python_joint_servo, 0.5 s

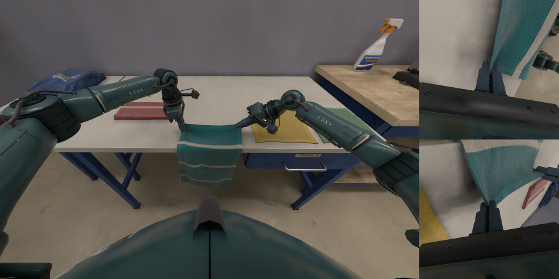R joints 60 43 -59 85 -83 60 -160, 566 -128 871, 23 68 -69, -24 73 64, 4. L joints 85 24 -88 68 -88 83 -45, 570 115 857, 0 -14 -99, -100 -3 1, 3. Torso joints 324. Base. Head 0 46. Camera 110 0 1253, 70 0 -72, 0 -100 0
right.servo_j([1.041, 0.744, -1.028, 1.484, -1.455, 1.053, -2.787])
right.gripper.move(0.004)
left.servo_j([1.482, 0.420, -1.537, 1.183, -1.540, 1.445, -0.785])
left.gripper.move(0.003)
torso.move(0.324)
base.move(0.000, 0.000, 0.000)
head.move(0.001, 0.798)

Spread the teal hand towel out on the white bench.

right.servo_j([1.085, 0.636, -1.028, 1.271, -1.423, 1.099, -2.825])
right.gripper.move(0.006)
left.servo_j([1.477, 0.310, -1.532, 0.941, -1.537, 1.441, -0.891])
left.gripper.move(0.000)
head.move(-0.001, 0.798)
